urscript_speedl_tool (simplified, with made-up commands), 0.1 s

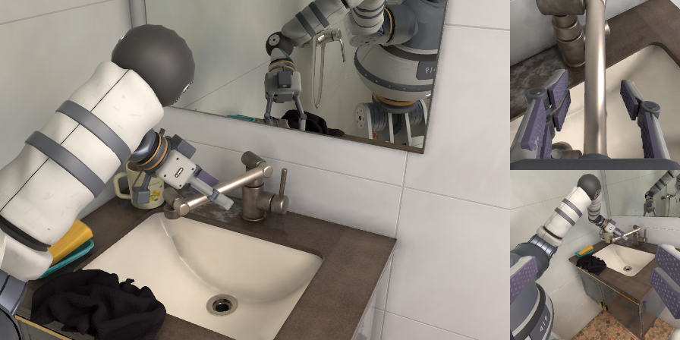R 62 227 178, -41 7 91, 90 21 38, 120. L -74 476 846, 60 71 38, 54 0 -84, 60. Camera 1353, 0 45 89, 100 0 0

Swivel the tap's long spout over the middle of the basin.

right: speedl(in_tool([0.000, 0.000, 0.000, 0.00, 0.00, 0.00]), a=5)
right: rq_move(0)
left: speedl(in_tool([-0.004, 0.000, 0.014, 0.00, -0.05, -0.01]), a=5)
left: rq_move(213)
